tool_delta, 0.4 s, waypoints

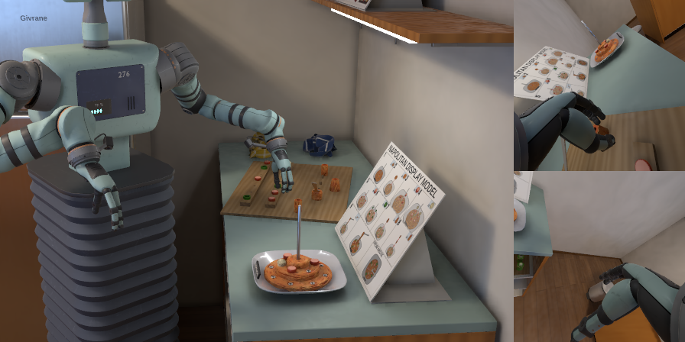R -304 502 1200, 0 100 0, 64 0 -77, 81, tips 13 -10 103, 18 89 104, 3 90 105. L 77 666 1831, 0 100 0, -47 0 88, 28, tips 12 -19 104, 17 -59 105, 3 -60 106. Base. Camera 752, 0 32 95, 100 0 0

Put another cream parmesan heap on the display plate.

R500500500t500500500i500500500 L426629503500499477501t500500500i500499500m500500500 B500500500
